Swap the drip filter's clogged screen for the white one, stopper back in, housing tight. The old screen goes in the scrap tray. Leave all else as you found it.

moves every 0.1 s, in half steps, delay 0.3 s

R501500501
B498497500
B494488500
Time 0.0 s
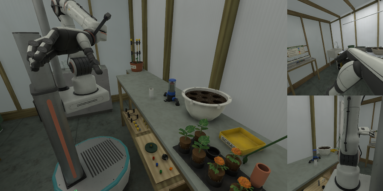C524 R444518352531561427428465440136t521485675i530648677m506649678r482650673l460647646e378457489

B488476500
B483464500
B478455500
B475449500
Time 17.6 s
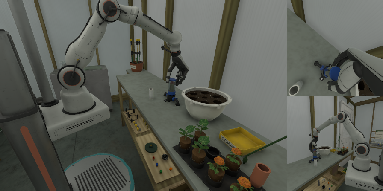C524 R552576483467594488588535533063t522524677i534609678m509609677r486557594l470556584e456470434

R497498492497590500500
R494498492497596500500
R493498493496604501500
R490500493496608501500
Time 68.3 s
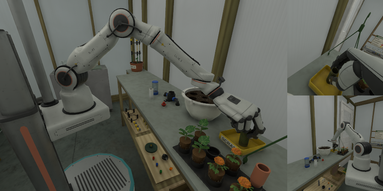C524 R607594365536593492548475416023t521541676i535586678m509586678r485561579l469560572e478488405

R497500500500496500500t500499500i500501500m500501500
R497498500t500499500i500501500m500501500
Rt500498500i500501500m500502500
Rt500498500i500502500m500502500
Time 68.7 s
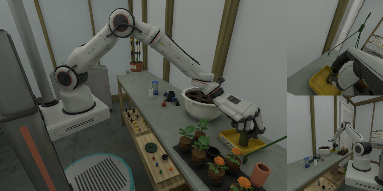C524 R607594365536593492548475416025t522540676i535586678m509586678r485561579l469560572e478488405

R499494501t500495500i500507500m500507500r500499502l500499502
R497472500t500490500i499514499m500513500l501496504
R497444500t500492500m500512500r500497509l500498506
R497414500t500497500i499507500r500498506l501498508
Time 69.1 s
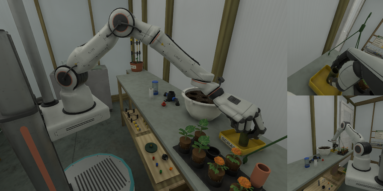C524 R607594365535593493549475417030t521538676i535589678m509589678r485561579l469560572e478487405

R497398503r501497506l501499507
R494394506500498500500r501498505l501499505
R487408513500496503500l501499503
R472438534499492504500r500500503l501500502
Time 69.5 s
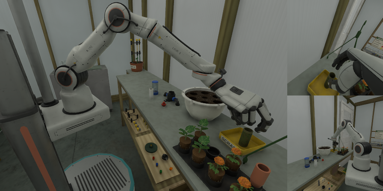C524 R607581365536593493549474417051t521530676i534602678m509602678r486558587l469556580e474483405

R455464559499488504500r499501502
R441486576499484507500r499501502
R434494586499480507500l500500501
R431500589499480507500
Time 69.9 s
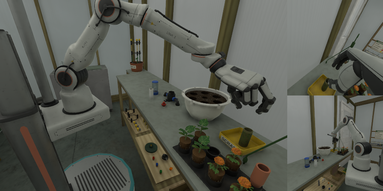C524 R603564370535594493553475419050t521531676i534602678m509602678r486556592l470555584e466474407

R431500589500480508500r500500501
R431500592499480510500
R431500589499480510500
R431500589499480510500
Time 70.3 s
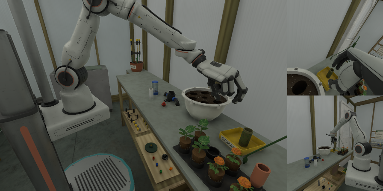C524 R589563389532595496564476427050t521531676i534602678m509602678r486557593l469556585e453465412

R431500589500480508500
R432502591500480508500
R432502591499480510500
R432502588500480511500
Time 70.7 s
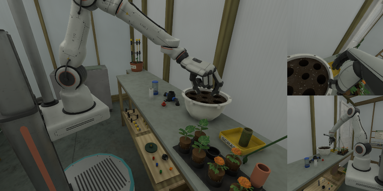C524 R576563405527596498574478437050t521531676i534602678m509602678r486557594l469556585e441459416

R431500589501480510500
R432500591500480508500
R432502591499480510500
R434502589499480510500
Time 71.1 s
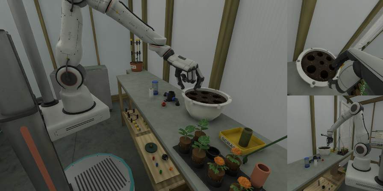C524 R560563427521598500585481450050t521531676i534602678m509602678r486557594l469556585e430456418

R432500591500480508500
R432502591500480511500
R432502591500480511500
R434502589499480510500
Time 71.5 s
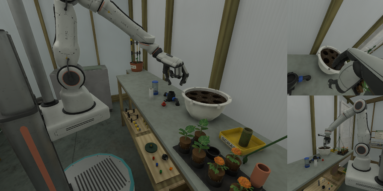C524 R545563447517599501592485463050t521531676i534602678m509602678r486557594l469556585e421454418

R432500591500478508500
R434500592501478510500
R434502589500480511500
R438504585499480510500
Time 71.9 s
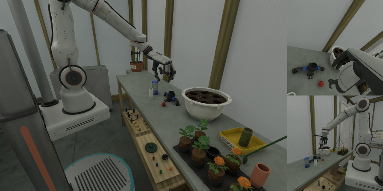C524 R532563463512599501596489475050t521531676i534602678m509602678r486557594l469556585e415454417

R443514576500480508500
R462538552500482508500
R479562530500482508500
R493566513501486507500
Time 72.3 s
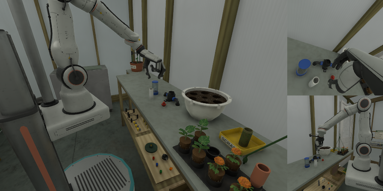C524 R517564483506600500599494489050t521531676i534602678m509602678r486557594l469556585e414454418

R499552501501490504500
R499528499
hold
hold
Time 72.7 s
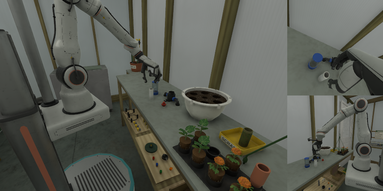C524 R512576491501600499600500503050t521531676i534602678m509602678r486557594l469556585e418454423

R500498497501500501500
hold
hold
hold
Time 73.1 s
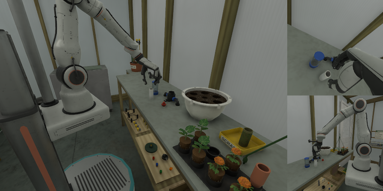C524 R511578491500600500600500504050t521531676i534602678m509602678r486557594l469556585e419455424

hold
R501500499
R503500497
hold
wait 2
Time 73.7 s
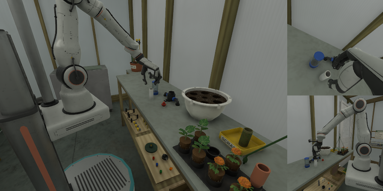C524 R512578491499600500600501504050t521531676i534602678m509602678r486557594l469556585e419455424

R501516504
R504534510
R504546510
R503546506
R501540501
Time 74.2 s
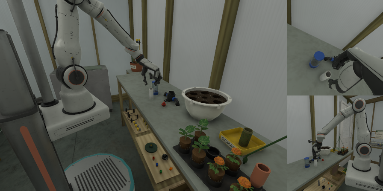C524 R512579491499600500600501504050t521531676i534602678m509602678r486557594l469556585e420455425

R499534499
R499530499
R500526497
R500514497
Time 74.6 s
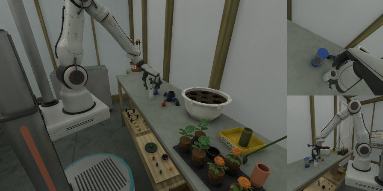C524 R513590493499600500600501504050t521531676i534602678m509602678r486557594l469556585e426457431

hold
R499498499
hold
Rt500502500i500497500m500497500
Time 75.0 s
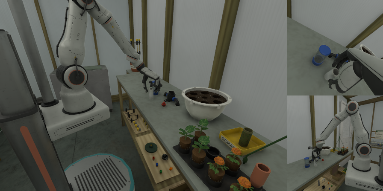C524 R513595493499600500600501504050t521531676i534602678m509602678r486557594l469556585e429458433

Rt500504500i500495500m500495500
Rt500504500i500495500m500495500
Rt500504500i500495500m500495500
Rt500503500i500495500m500495500
Rt500503500i500495500m500495500
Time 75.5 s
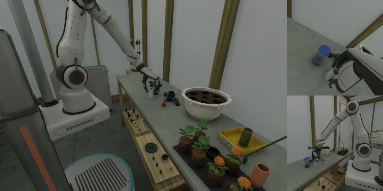C524 R513595493499600500600501504044t521533676i534598678m509599678r486557594l469556585e429458433

Rt500503500i500495500m500495500
Rt500504500i500495500m500495500
Rt500504500i500494500m500495500
Rt500504500i500494500m500495500
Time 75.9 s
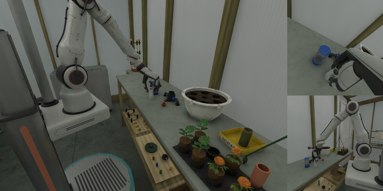C524 R513595493499600500600501504034t522537676i534592678m509593678r486557594l469556585e429458433

Rt499500500i500499500m500499500
Rt501515496i499494497m500494497r500501498l501500498
Rt503530491i498487495m499487494r500500496l501500496
Rt504540485i497481493m499481491r500500496
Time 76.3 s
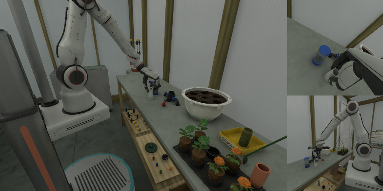C524 R513595493499600500600501504027t522539677i534587679m509588679r486557594l469556585e429458433

R499496499r500500496l501501496
R499482499t503538486i496480493m499480491r500500496l501501496
R500462500500502497500r500501496
R500432500500506497500r500501496l500501497
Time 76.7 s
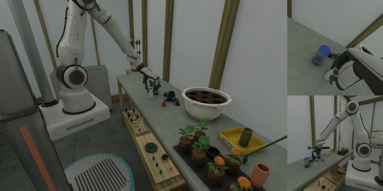C524 R513595493499600500600501504023t522543676i534586678m509587678r486557590l470556581e429458433

R500410497500508500500r500501496l500501497
R507410496500508503500
R520424494500508503500t503538485r500501496l500501497
R548452489499510501500
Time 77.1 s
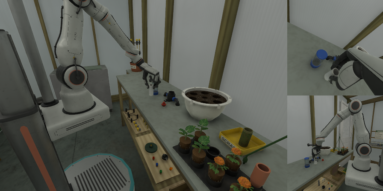C524 R513584493501600500600499501022t522543676i534586678m509587678r486557585l470557577e425456430

R578478482499510501500
R599494477500510500500r499502499l500501498
R606498476501510499500
R602502477500510497500
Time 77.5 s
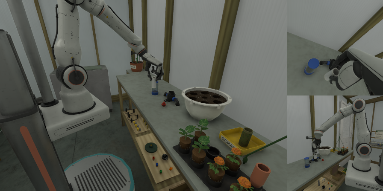C524 R520571491500600500600500494022t522543676i534586678m509587678r486558581l469559574e421455425

R591506477500508497500r500502499
R569512482500506497500
R547514487500506497500
R523510494
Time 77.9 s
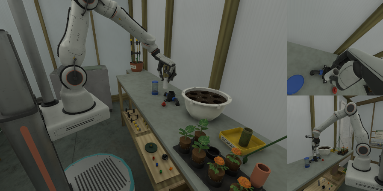C524 R542571487499600500599501487022t522543676i534586678m509587678r486560580l469560572e433459431

hold
hold
hold
R500508497
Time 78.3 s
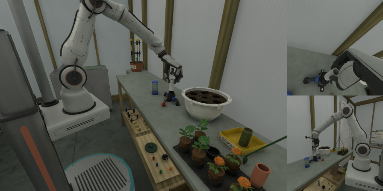C524 R551574484499600500599501484022t522543676i534586678m509587678r486561579l469560572e441462434

R499516496
R500518494
R501510496
R501510496
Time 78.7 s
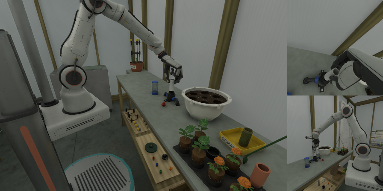C524 R551575484500600500599500484022t522543676i534586678m509587678r486561579l469560572e441462434

R500510494
R499510496
R497510500
R497510500
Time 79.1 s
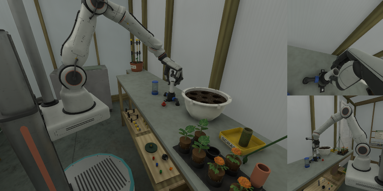C524 R552578484500600500599500484022t522543676i534586678m509587678r486561579l469560572e442463435

hold
R497506497501500501500
hold
hold
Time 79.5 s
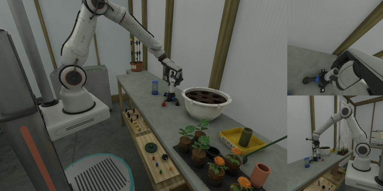C524 R552579484500600500599500484022t522543676i534586678m509587678r486561579l469560572e443463435

R497516497
R494524497
R493530496t502538486
R492532494
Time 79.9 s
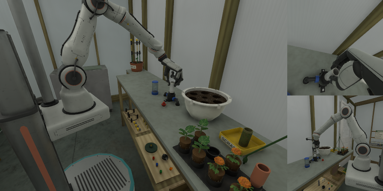C524 R552579484500600501599500484022t522543676i534586678m509587678r486561579l469560572e443463435

R493528496
R492524494t504538485m499481492
R492526494
R493524496
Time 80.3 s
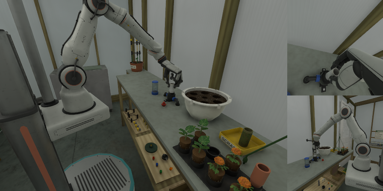C524 R551582484500600501599500485022t522543676i534586678m508587677r486561579l469560572e444464435

R496516496
R497508497
R497508497
R497508497
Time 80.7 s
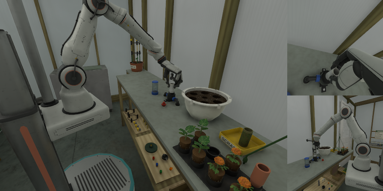C524 R551582484501600501599500485022t522543676i534586678m508587677r486561579l469560572e444464435

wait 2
R497504497499504501500t502520494i498490497m500490496
R497502497t500501500i500499500m500499500
R496502499500504500500t500499500i500501500m500501500
Rt500499500i500502500m500501500
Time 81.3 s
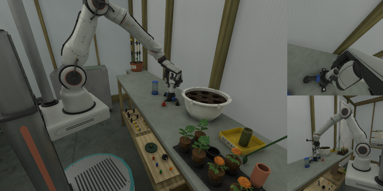C524 R551582483500600501599500485022t522543676i534586678m508587677r486561579l469560572e444464435

R497500497t500499500i500502500m500502500
R497496497t500498500i500502500m500502500
R499478499t500492500i499510500m500509500r500498505l501498505
R499456499i499512499m501509500
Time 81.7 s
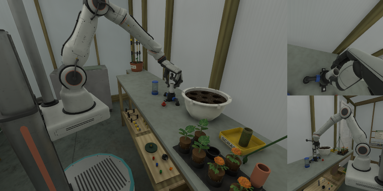C524 R551582483500600501598500482027t522540676i534589678m508589678r486561579l469560572e444464436

R494436494t500496500i499509499r500497510l501497508
R489432486499502501500i500502500r500499506l500499505
R475448469500504500500r500500505l500500504
R459468451500508500500r500500503l500500502
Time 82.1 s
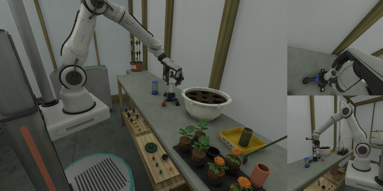C524 R551576483500600501598500482044t522533676i533599678m508598678r486559584l469557576e442463435

R445486434499512499500r500500503l501500502
R442496428499512499500l501500502
R445510431499512499500r500499502l501500502
R453524442497512500500l500499502
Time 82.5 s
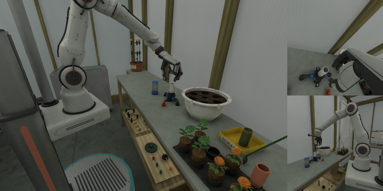C524 R546567477501600501598500479044t522534676i533600678m509599678r486558590l469557581e433458429

R470548462497512500500
R484572479497514500500
R493586493496512499500
R497584500497510497500l501500500
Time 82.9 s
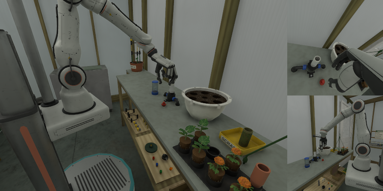C524 R534570462503600500595497469044t522534676i533599678m509599678r486557593l469556584e423455421

R499568499500510497500
R499546499
R499522499499502499500
hold
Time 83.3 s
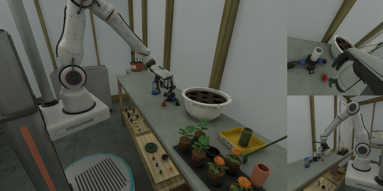C524 R533585460503600498592496462044t522534676i533599678m509599678r486557593l469555584e430457427

hold
hold
hold
R500516500t499502500i500497500m500497500
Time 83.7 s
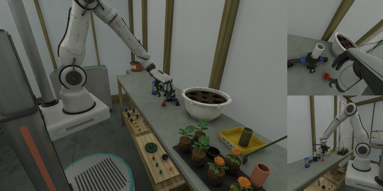C524 R533592460504600498591495459044t522534676i533599678m509599678r486557593l470555584e435459430

R501534499t499507500i500492500m500495500
R501538499t500509500i500495500m500495500
R500532497t500503500i500495500m500495500
R499526499t500503500i500496500m500495500
R499522499i500498500m500499500
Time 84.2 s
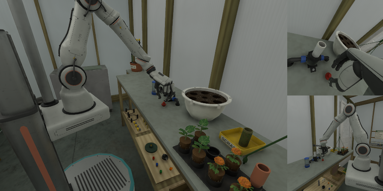C524 R533597460504600498591496459036t521538676i533594678m509595678r486557593l470555584e437460431

R500518500t501515496i499493498m500494497r500500497l500500498
R499516499t500502500i500499500m500499500r500500501l500500501
R499508499t501507498i500495499m500495499r500500499l500500499
Rt499494502i501502501m500502502r500500502l500500501
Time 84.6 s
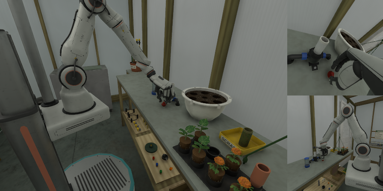C524 R533602460504600498591496459027t521542676i533590678m509591678r486557593l470555584e441462434

hold
Ri500503501
Rt500500501i500498500m500497500
Rt500504500i500495500m500495500
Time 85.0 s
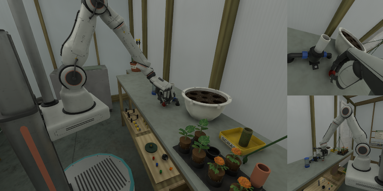C524 R533604460504600498591496459019t521547675i534587678m509588677r486557593l470555584e442463435

Rt500505500i500495500m500494500
Rt500505500i500495500m500495500
Rt500504500i500495500m500494500
Rt500504500i500495500m500494500
Rt500504500i500495500m500494500
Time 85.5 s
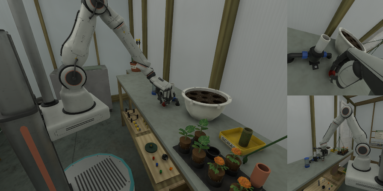C524 R533604460504600498591496459016t521547676i534585678m509585678r486557594l470555584e442463434

Rt500502499i500499499m500498499
Rt501508497i499497498m500497497r500500497l501500498
Rt501514495i498495497m500495496r500500496l501501496
Rt501515495i498494498m499493497r500500496
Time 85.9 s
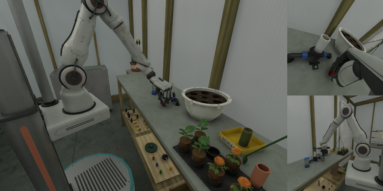C524 R533604460504600498591496459008t521550677i534580679m509579679r486557594l470555584e442463434

R500492500i499493498r500500496l501501496
R500482500t501513496r500500496l501501497
R501460501500496500500r500500496l501501497
R501440501500494500500m500494497r499501496l500501497
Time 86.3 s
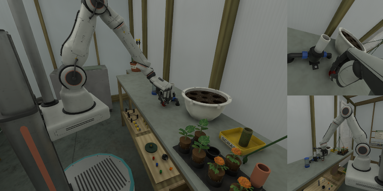C524 R533604460504600498591496459006t521552676i533580678m509579678r486557590l470556581e442463434

R503418503500490500500
R501404504501488501500r499501496l500501497
R503394506501488501500
R504398507501488501500r500501497l500501497
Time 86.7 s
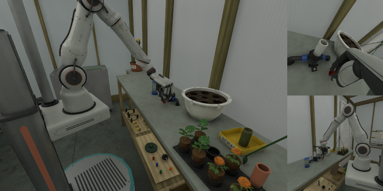C524 R534597461504600498592495461005t522552676i534579678m508578678r486557585l470558577e438460431

R513408516500488500500
R524422530500488500500r500502498
R540452551500488503500
R551478568500486503500
